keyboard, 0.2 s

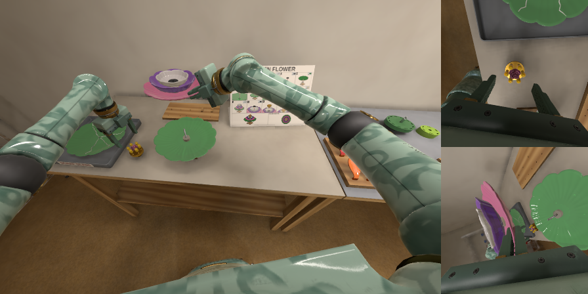R -96 265 470, -75 51 42, 44 86 -26, 4. L -385 431 425, 1 100 1, 36 -1 93, 76. Base. Camera 550, 0 76 65, 100 0 0

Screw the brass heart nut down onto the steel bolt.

R> d7 f29 s13 q4 x4
